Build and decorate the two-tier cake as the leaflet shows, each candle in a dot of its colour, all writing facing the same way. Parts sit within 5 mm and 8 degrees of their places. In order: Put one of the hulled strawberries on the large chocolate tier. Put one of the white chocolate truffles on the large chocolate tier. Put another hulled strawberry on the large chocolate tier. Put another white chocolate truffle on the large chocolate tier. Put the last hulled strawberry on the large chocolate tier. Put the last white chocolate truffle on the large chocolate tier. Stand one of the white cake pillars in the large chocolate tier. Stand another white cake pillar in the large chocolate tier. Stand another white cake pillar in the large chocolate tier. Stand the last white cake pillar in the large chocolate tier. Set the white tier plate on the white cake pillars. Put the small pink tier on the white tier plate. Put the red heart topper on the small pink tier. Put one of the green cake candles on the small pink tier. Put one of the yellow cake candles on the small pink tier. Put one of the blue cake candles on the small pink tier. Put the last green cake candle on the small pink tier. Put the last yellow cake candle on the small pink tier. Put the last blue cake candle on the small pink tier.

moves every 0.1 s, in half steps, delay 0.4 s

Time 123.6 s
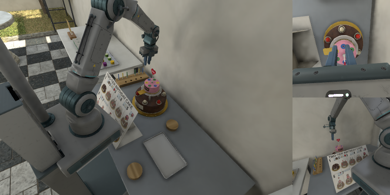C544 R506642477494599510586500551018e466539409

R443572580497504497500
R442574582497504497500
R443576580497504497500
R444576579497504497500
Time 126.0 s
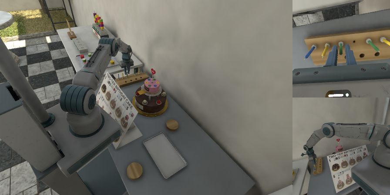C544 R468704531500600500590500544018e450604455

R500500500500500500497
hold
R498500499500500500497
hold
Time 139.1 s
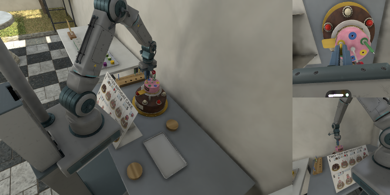C544 R509660460500600500585500553006e467540410

R500496500
R500478500
R496460505
R478452523
R454458548500502500500e465492507
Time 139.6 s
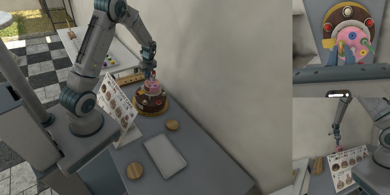C544 R509660460500600500585500553015e467540410

R431482573e463504529
R415506588500504500505e466518547
R413526591499504502500e469528558
R414538590500504500500
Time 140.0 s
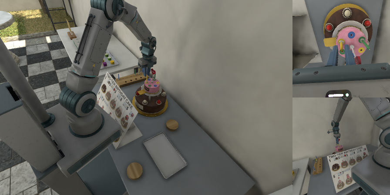C544 R507652462500600500585500553015e464538408

R415548588502504501500
R416554587502504501500
R421562585500504500500
R422568580500504500500
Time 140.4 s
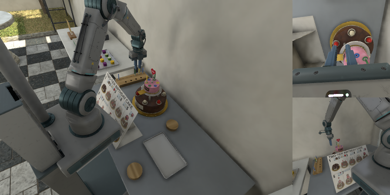C544 R490652480500600500586500551020e457541417

R424574577503504500500
R428578576503504500500
R433582569
R441582563500502500500
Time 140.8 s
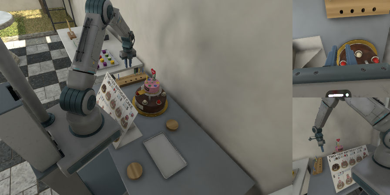C544 R472664499500600499588501548020e450552431

R458566546
R475546526502502501500
R491522511
R497506503
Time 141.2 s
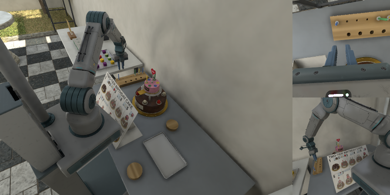C544 R456681515500600499589500546020e443570445

hold
hold
R501500498
hold
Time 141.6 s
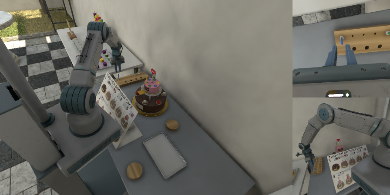C544 R450692522499600499590501544020e440581451

hold
R503500500
hold
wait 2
R498518499
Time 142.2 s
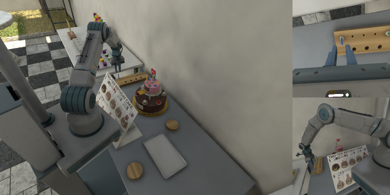C544 R450692522499600500590501544020e440581451

R497538500501500498500
R499548502
R500546500
R501538498
R502524501500500500497
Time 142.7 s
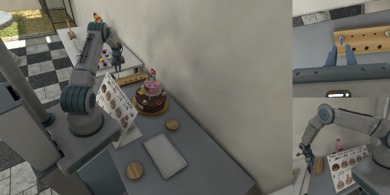C544 R450693522499600500590501544020e441582451

R500510500
R500502500500500500497
hold
R500500500500500500497
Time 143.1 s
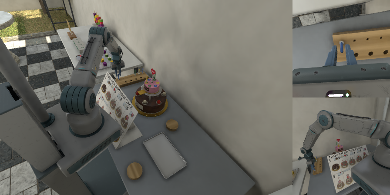C544 R450703522500600500590500544020e440589453

hold
R501500498500500500497
hold
R500500500500500500497
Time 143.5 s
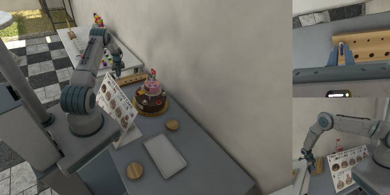C544 R450705522500600500590500544014e440590454

hold
R500496500e493498499
R500478500500500500506
R500458497
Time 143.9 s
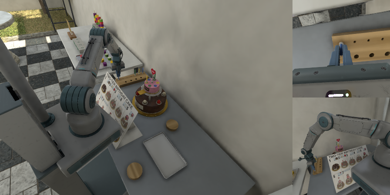C544 R450705522500600500590500544006e441590454

R503434487
R508416472
R515402455
R522400437500498500500
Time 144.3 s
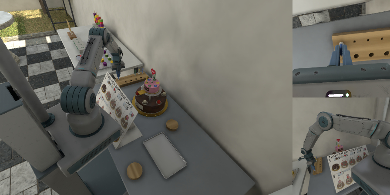C544 R450703522500600500590500545006e440589453

R529400428
R533404423497496500500
R539406423
R545408422
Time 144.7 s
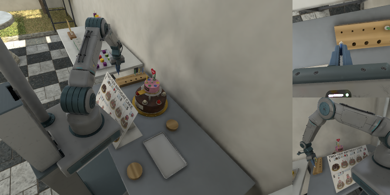C544 R451686517500600501590500545006e440573447

R550410425499498502500
R553414425e510436422
R559416427498496499500
R563418428498496499500
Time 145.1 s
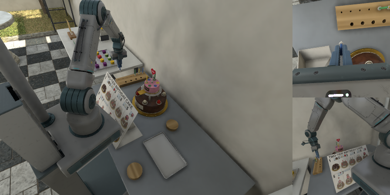C544 R458665501500600501589500546006e443552432

R571420429
R575424430499498502500
R580430434
R585438436498496499500
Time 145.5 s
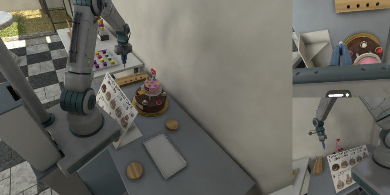C544 R470645484500600501588500548006e446537414

R596448439498496499500
R603462443
R608492450500498500500
R606524456500496500500
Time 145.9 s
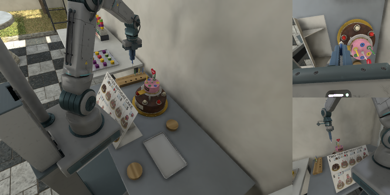C544 R486629469499600501587500550006e449529399

R590564468
R568594481498498499500
R542610491e544536545
R524608497e535536542
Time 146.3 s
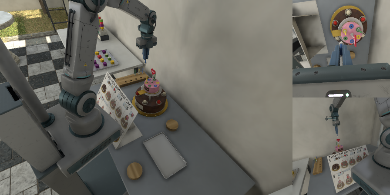C544 R507621456500600500586500552006e455528394

R510584498501500498500
R503556500
R498528499
hold
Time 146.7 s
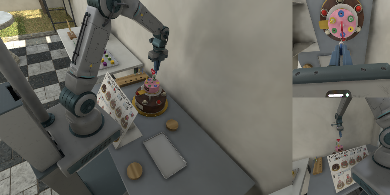C544 R522636451499600499585501553006e466535401

hold
hold
hold
hold
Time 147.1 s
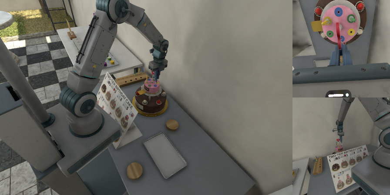C544 R524653451500600500585500553006e470540406

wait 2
R500500503
R499504504
R496508505
R496510505
R499512502
R500512500
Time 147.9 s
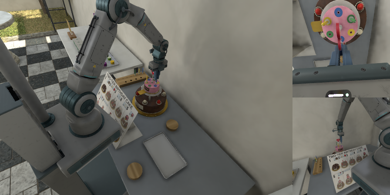C544 R524653451500600500585500553006e470540406

R500510500
R500510500
R500510500
R500512500
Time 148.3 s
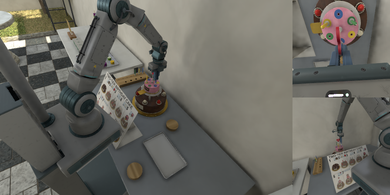C544 R523655452500600500585500553006e471541408

R500512500
R500510500
R500506500
hold
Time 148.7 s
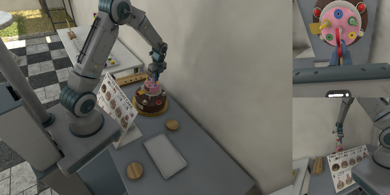C544 R524658452500600500585500553006e471542408

hold
hold
R500500500500500500510
R500500500500500500509
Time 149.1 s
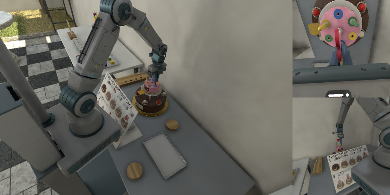C544 R524659452500600500585500553006e472542409

hold
hold
R503488497
R504468493
R505452491
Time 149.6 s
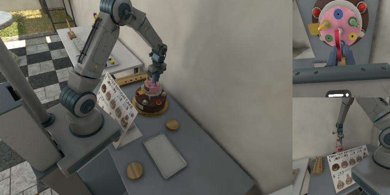C544 R524660452500600500585500553015e472543409

R506442490
R502432501502500501500
R493422520503502503500
R477432552505506504500
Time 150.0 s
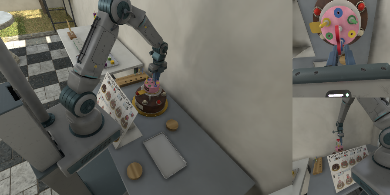C544 R524656451500600500585500553015e471541408

R461456590507510504500
R450486612509512505500
R448510618510512506500e490528555
R449526616510510506505
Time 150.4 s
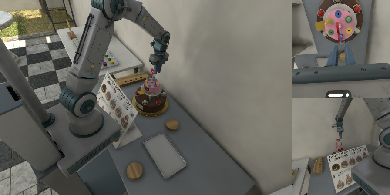C544 R524640453499600502585500552015e467536402

R447536615509510505500
R450546612510510503500
R452552609510510503500
R454560605510510503500
